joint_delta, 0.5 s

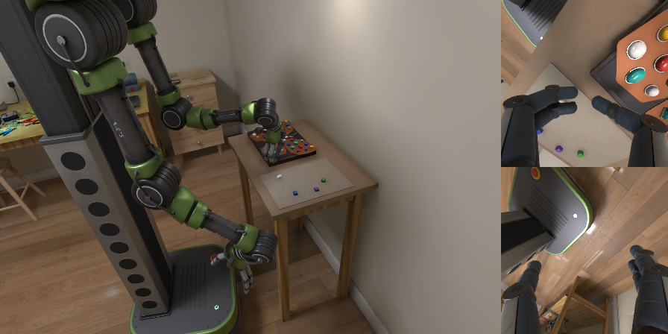R joints 17 0 57 15 -112 24, 257 -248 631, -29 8 -95, 73 -63 -28, 126, tips 0 -75 146, 12 74 147, -12 74 147. L joints -21 3 95 -32 -88 -110, 487 112 829, -7 -9 -99, 62 77 -11, 18, tips 0 18 130, 12 -17 131, -12 -17 130. Torso joints 675. Base. Camera 329 -868 1505, 5 81 -58, 99 -12 -9

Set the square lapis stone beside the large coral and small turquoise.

L366616307449521630500t500500500i500501500m500500500 B500500500
